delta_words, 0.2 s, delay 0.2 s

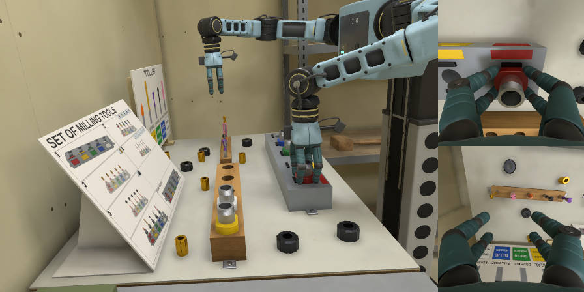R -24 140 1196, 0 100 0, 5 0 -100, 60, tips 19 -39 131, 19 38 132, -19 38 132, -19 -38 132. L 183 305 706, 0 100 0, -3 0 -100, 34, tips 19 25 130, 19 -25 130, -19 -25 131, -19 25 130. Base. Camera 376, -3 29 96, 100 9 0

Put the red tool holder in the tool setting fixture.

R right 0 tipaway 0 open 1t500500499i500500500m500500500r500500500 L up 10 tipaway 0 open 17t499509500i500491500m500491500r500507500
